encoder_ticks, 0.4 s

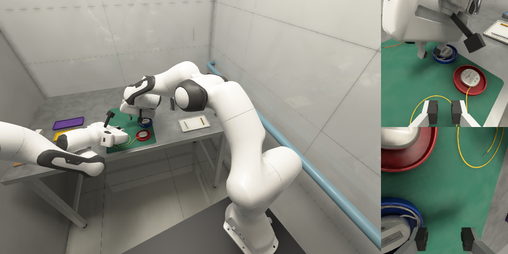R joints 5 51 14 80 23 41 6, 783 -99 53, 8 47 -88, 14 87 48, 40. L joints -5 51 27 109 -51 -32 -176, 674 0 98, 50 -74 -45, -83 -56 0, 16. Camera -90 -37 719, 66 -33 -67, -45 -89 0
2108,2624,2213,2959,2311,2515,2120,40,1986,2631,2357,3283,1465,1684,49,16

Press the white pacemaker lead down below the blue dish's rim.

2097,2641,2226,2964,2329,2489,2102,40,1986,2631,2357,3283,1465,1684,49,16
